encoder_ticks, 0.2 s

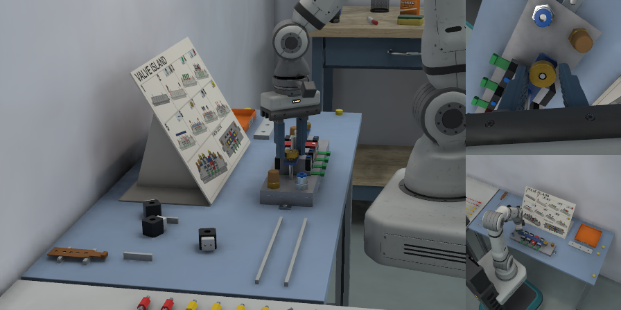R joints -23 -1 140 0 41 -115, 339 119 93, 0 0 -100, 67 75 0, 35. Torso joints 399. Camera -178 1516 566, 40 -86 -31, -91 -41 -2
1786,2039,3637,2048,2517,737,35,399

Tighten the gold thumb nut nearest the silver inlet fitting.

1785,2039,3637,2046,2518,381,35,399
